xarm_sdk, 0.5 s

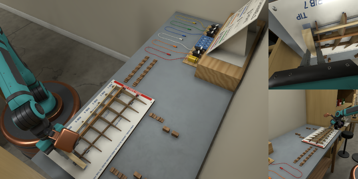R 587 -389 56, 49 -17 -85, 32 95 0, 20. Camera 953 -602 823, -19 60 -77, 97 26 -4
arm.set_servo_cartesian([587.4, -389.4, 55.8, -179.9, 31.3, 161.2])
arm.set_gripper_position(152)

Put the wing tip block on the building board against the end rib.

arm.set_servo_cartesian([587.7, -388.6, 41.6, -179.9, 31.3, 161.2])
arm.set_gripper_position(138)
